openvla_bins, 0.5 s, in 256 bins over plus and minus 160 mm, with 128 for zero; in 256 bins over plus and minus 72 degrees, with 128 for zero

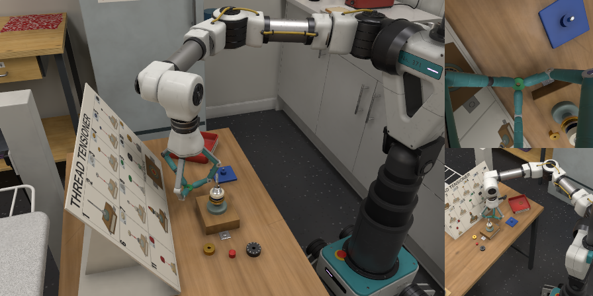R -84 119 925, -1 81 58, 74 39 -54, 17, tips 0 -14 165, 13 8 166, -14 7 167. Camera 640, 1 -81 -58

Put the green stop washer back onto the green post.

147 79 70 128 128 128 3 128 128 128 128 128 128 128 128 128
